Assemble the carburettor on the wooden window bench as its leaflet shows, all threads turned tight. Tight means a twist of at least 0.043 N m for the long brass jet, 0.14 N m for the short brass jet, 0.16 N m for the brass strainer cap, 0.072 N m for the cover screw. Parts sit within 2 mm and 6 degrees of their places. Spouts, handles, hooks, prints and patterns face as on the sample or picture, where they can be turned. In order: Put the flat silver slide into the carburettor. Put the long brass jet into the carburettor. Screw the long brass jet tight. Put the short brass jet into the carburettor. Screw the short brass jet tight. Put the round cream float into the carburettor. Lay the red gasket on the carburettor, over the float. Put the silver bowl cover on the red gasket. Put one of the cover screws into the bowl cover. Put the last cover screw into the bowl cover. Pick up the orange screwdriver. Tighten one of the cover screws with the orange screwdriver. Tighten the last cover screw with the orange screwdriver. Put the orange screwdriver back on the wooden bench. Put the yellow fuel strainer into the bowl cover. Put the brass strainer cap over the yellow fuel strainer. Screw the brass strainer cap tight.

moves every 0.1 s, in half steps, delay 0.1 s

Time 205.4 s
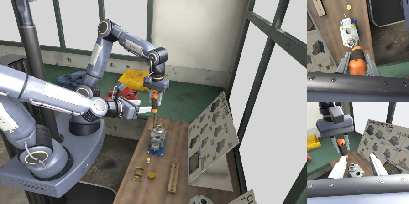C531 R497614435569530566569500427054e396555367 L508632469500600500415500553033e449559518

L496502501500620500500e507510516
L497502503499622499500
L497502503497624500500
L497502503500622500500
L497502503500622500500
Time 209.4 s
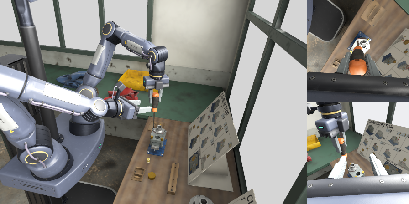C531 R497614435569530566569500427054e396556367 L508630470500600500591500542033e452563524

L497498497501380499500
L496498496501378499500
L497498497500380500500
L500498497499378499500
L500498497499380499500
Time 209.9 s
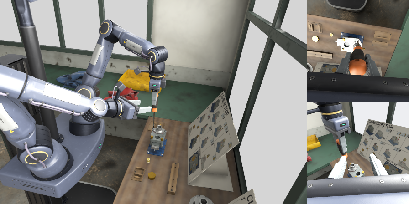C531 R497614435569530566569500427054e396556367 L508630469500600500503500600033e450561521

L499498499500378500500
L499498499500378500500
L500500497500386500500
L500506500500428500500
L500514500500482500500
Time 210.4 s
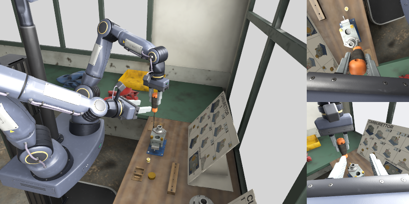C531 R497614435569530566569500427054e396556367 L508630469500600500415500552033e448560518

L497512500500542500500
L497504500500588500500e509506511
L496502501500610500500
L496502501500614500500
L496502504499614499500
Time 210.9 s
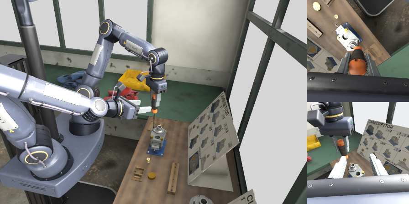C531 R497614435569530566569500427054e396555367 L508632469500600501457499590033e450560519

L497502503499616499500
L497502503500612500500
L499502501500616500500
L500502503500616500500
L500502503500616500500e511512517
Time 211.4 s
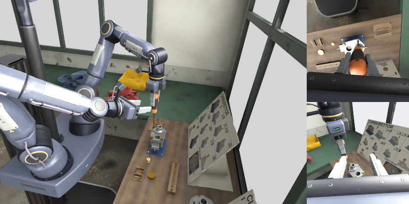C531 R497614435569530566569500427054e396555367 L508632470500600501556499583033e451562522

L500502503499614499500
L500502503497614500500
L501502501500614500500
L501502501500612500500
L501502501500616500500
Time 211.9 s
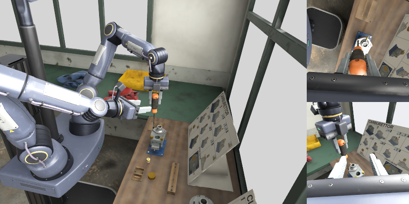C531 R497614435569530566569500427054e396555367 L508632470500600501600500495033e454565526

L500502500500616500500
L501502499500614500500
L501502499499612501500
L501502499499614501500e528530522
L500502497500616500500
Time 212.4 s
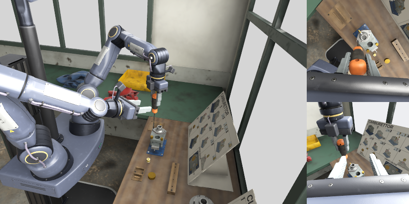C531 R497614435569530566569500427054e396555367 L509632470500600501546500411033e459569530

L500502497500616500500
L499502499500606500500
L499502499500570500500
L497502500499528499500
hold
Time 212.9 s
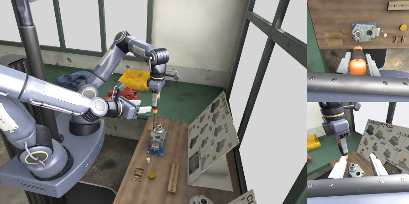C531 R497614435569530566569500427054e396556367 L509632469500600501468500405033e465576534

hold
L500494500
L500486500500502500500
L499474499500494500500
L499460496501482499500
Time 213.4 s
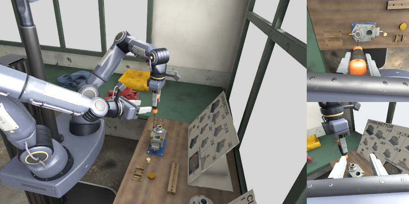C531 R497615435569530566569500427054e396556367 L509632470499600500467500405033e465576534

L499464493500458500500
L499476490500438500500
L501484487500420500500
L503488486500410500500
L501492484500406500500
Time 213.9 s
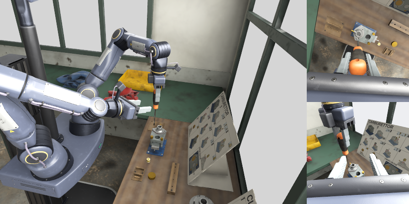C531 R497614435569530566569500427054e396556367 L510624467500600500519500402033e463572530

L501492484499404499500
L501490484499404499500
L501490487500404500500
L501490487500402500500
L503490486500404500500
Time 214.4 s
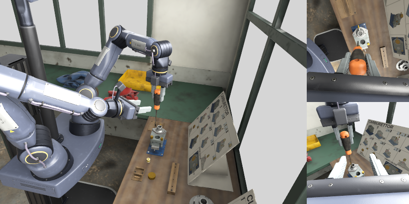C531 R497614435569530566569500427054e396556367 L511622463499600500588500452033e461568524

L501492484500404500500
L501492484500406500500
L501490484501404499500
L500490486500406500500
L501492487500406500500
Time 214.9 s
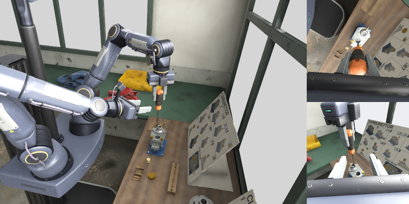C531 R497614435569530566569500427054e396556367 L512620459500600500593500537033e460565518

L503490486500404500500
L501492484500404500500
L501490484500402500500
L501490487500404500500
L501492487500406500500
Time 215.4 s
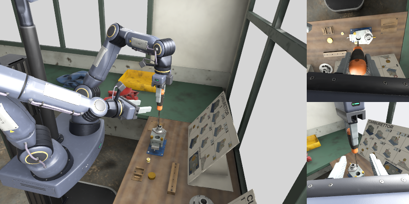C531 R497614435569530566569500427054e396556367 L513618455499600500531501595033e460563513

R504502507 L503492486500404500500
R513506513 L501492484500408500500
R526510525 L501492487500412500500
R537516537 L500492489500422500500
R545520545 L501492493501442501500
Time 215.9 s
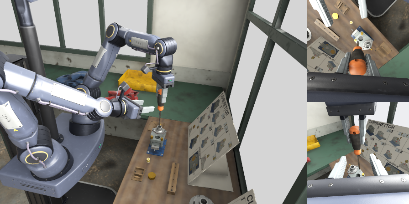C531 R501616439569530566569500428054e401555370 L514617451500600499449500586033e460562509

R545518545 L499494496501464501500
R538516541 L499498499500482500500
R533514535 L497498500
R530512530
R524510524
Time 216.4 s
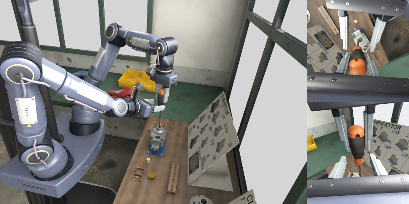C531 R512621449569530566569500428054e417554380 L514616451499600500430500572033e460562507

R517506517
R510502510500500500460
R501500504500500500460
R497500500500500500460
R497500500500500500460
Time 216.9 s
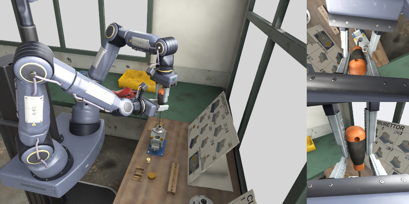C531 R516623453569530566569500427044e423555384 L514616451499600499431500572033e460562507

R497498500500500500463
hold
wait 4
L499498499500500497521
hold
L499498499500500500500
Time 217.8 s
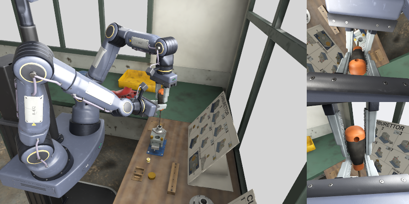C531 R516622453569530566569500427029e423555384 L514616451499600500431500572033e460562507

R497500500500500500500
L497500500
hold
L497492500
L497478500
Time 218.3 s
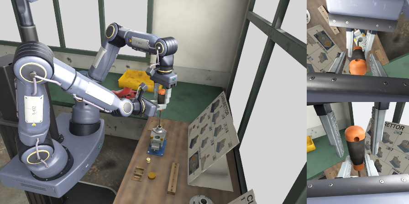C531 R516623453569530566569500427029e423555384 L514616451499600500431500572054e460562507

L497458500
L497438500
L497436500
L499450499
L499472499
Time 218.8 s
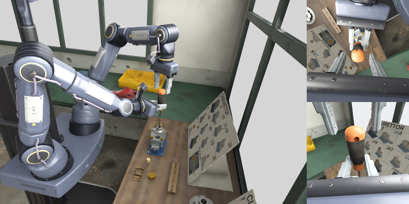C531 R516623453569530566569500427029e423555384 L514603451499600500431500572054e460561505

R499498501 L497488500
hold
hold
hold
R490496493
R480492483
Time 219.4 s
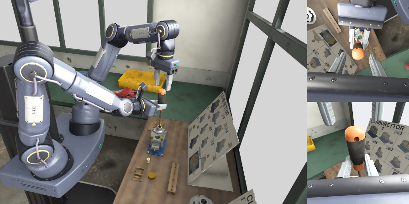C531 R516623453569530566569500427029e423555385 L514601451499600500431500572054e460561504

R467484470
R456478459
R446478449499500499500
R445484445491498497500
R457502446477492494500
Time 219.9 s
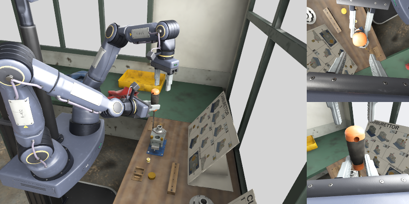C531 R507619444569530565569500427029e411554375 L514601451499600500431500572054e460561504

R470520448462488490500
R483542449445482485500
R493558448432476483500
R500566446426470483500
R501566448429466486500
